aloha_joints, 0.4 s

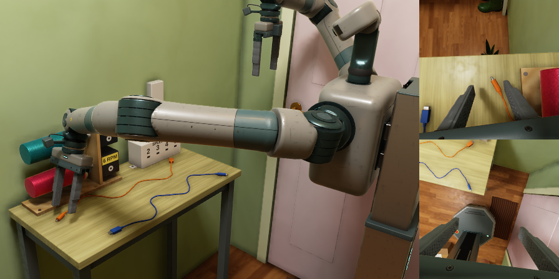R joints 132 37 -89 115 -49 98 -98, 417 -148 402, 0 0 -100, 0 -100 0, 128. L joints 101 43 -122 67 90 -78 114, 716 521 51, -1 31 -95, 100 2 0, 62. Torso joints 676. Base. Camera -209 1155 712, 50 -77 -38, -83 -56 4
[1.765, 0.755, -2.129, 1.168, 1.578, -1.362, 1.996, 0.48, 2.295, 0.648, -1.553, 2.016, -0.849, 1.715, -1.713, 1.00, 0.676, 0.000, 0.000, 0.000]

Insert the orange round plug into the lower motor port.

[1.714, 0.749, -2.124, 1.149, 1.563, -1.323, 2.002, 0.48, 2.295, 0.648, -1.553, 2.016, -0.849, 1.715, -1.713, 1.00, 0.676, 0.000, 0.000, 0.000]
